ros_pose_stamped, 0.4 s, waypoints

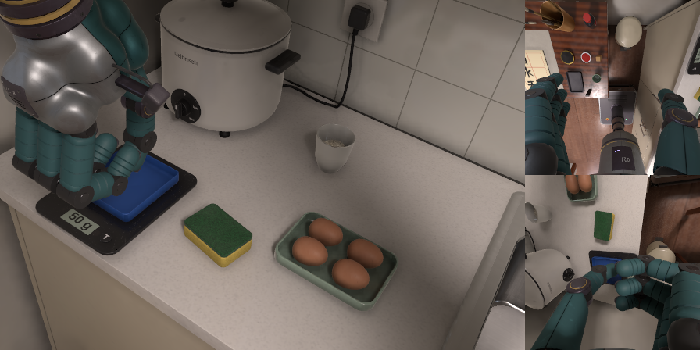R 735 -318 188, -2 -32 -95, 0 95 -32, 0, tips 0 0 232, 37 18 174, 0 18 173, -37 18 174. L 765 72 251, 0 0 -100, 0 -100 0, 202, tips 0 120 232, 37 -117 234, 0 -117 234, -37 -117 234. Camera 335 47 639, 36 -66 -66, -82 -56 10
right_pose: {position: {x: 0.7351, y: -0.3179, z: 0.1884}, orientation: {x: -0.004, y: -0.987, z: 0.163, w: 0.010}}
right_gripper: {position: 0.0000}
right_thumb: {thumb_x: 0.0000, thumb_y: -0.0003, thumb_z: 0.2317}
right_index: {index_x: 0.0368, index_y: 0.0179, index_z: 0.1736}
right_middle: {middle_x: 0.0000, middle_y: 0.0181, middle_z: 0.1733}
right_ring: {ring_x: -0.0368, ring_y: 0.0179, ring_z: 0.1736}
left_pose: {position: {x: 0.7651, y: 0.0718, z: 0.2512}, orientation: {x: -1.000, y: 0.000, z: -0.001, w: 0.001}}
left_gripper: {position: 0.2017}
left_thumb: {thumb_x: 0.0000, thumb_y: 0.1196, thumb_z: 0.2318}
left_index: {index_x: 0.0368, index_y: -0.1169, index_z: 0.2345}
left_middle: {middle_x: 0.0000, middle_y: -0.1169, middle_z: 0.2345}
left_ring: {ring_x: -0.0368, ring_y: -0.1169, ring_z: 0.2345}

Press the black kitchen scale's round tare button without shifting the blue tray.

right_pose: {position: {x: 0.7722, y: -0.2974, z: 0.1393}, orientation: {x: -0.002, y: -0.981, z: 0.196, w: -0.001}}
right_thumb: {thumb_x: 0.0000, thumb_y: -0.0010, thumb_z: 0.2319}
right_index: {index_x: 0.0369, index_y: 0.0180, index_z: 0.1735}
right_middle: {middle_x: 0.0000, middle_y: 0.0184, middle_z: 0.1736}
right_ring: {ring_x: -0.0369, ring_y: 0.0180, ring_z: 0.1735}
left_pose: {position: {x: 0.7651, y: 0.0720, z: 0.2512}, orientation: {x: -1.000, y: 0.000, z: 0.000, w: 0.000}}
